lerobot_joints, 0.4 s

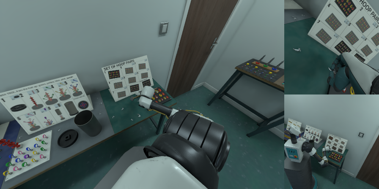R joints -14 43 115 17 -65 43, 395 -422 39, 0 0 -100, 93 -36 0, 0, tips 18 36 106, 19 55 108, 7 44 68, -10 41 61, -21 40 55. Torso joints 412. Base. Head -48 47. Camera 46 -65 664, 45 -51 -74, -75 -66 0
{"j1.pos": -14.1, "j2.pos": 43.2, "j3.pos": 114.5, "j4.pos": 17.5, "j5.pos": -64.9, "j6.pos": 42.5, "grip.pos": 0, "thumb_x.pos": 17.6, "thumb_y.pos": 35.9, "thumb_z.pos": 106.2, "index_x.pos": 18.7, "index_y.pos": 54.6, "index_z.pos": 107.8, "middle_x.pos": 6.8, "middle_y.pos": 44.1, "middle_z.pos": 67.7, "ring_x.pos": -9.5, "ring_y.pos": 40.8, "ring_z.pos": 60.9, "little_x.pos": -21.5, "little_y.pos": 40.5, "little_z.pos": 54.9, "t1.pos": 411.7, "forward.pos": 0.0, "left.pos": 0.0, "turn_left.pos": 0.0, "pan.pos": -48.4, "tilt.pos": 46.9}

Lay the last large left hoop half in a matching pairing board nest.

{"j1.pos": -9.9, "j2.pos": 40.6, "j3.pos": 110.9, "j4.pos": 9.8, "j5.pos": -74.0, "j6.pos": 56.0, "grip.pos": 0, "thumb_x.pos": 17.7, "thumb_y.pos": 37.7, "thumb_z.pos": 105.6, "index_x.pos": 18.8, "index_y.pos": 53.1, "index_z.pos": 107.0, "middle_x.pos": 6.8, "middle_y.pos": 44.2, "middle_z.pos": 67.7, "ring_x.pos": -9.7, "ring_y.pos": 40.2, "ring_z.pos": 61.6, "little_x.pos": -21.2, "little_y.pos": 40.5, "little_z.pos": 54.9, "t1.pos": 411.7, "forward.pos": -0.2, "left.pos": -0.1, "turn_left.pos": 0.0, "pan.pos": -48.4, "tilt.pos": 46.9}
